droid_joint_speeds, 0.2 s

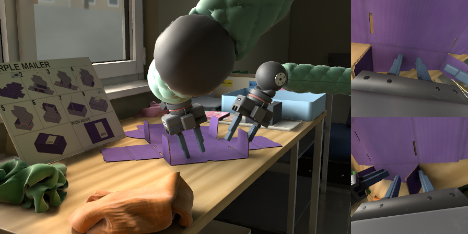R joints 34 13 -84 106 31 -66 99, 455 269 39, 11 48 -87, -19 -85 -49, 48. L joints -10 53 -17 113 63 -78 14, 483 396 22, -7 -30 -95, -20 -93 31, 35. Torso joints 855. Base. Camera -462 1002 338, 85 -49 -19, -50 -87 0

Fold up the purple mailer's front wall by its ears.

[0.02, 0.08, 0.04, 0.18, 0.04, -0.11, 0.02, 0.60, 0.00, 0.00, 0.00, 0.00, 0.00, 0.00, 0.00, 0.67, 0.001, 0.000, 0.000, 0.00]
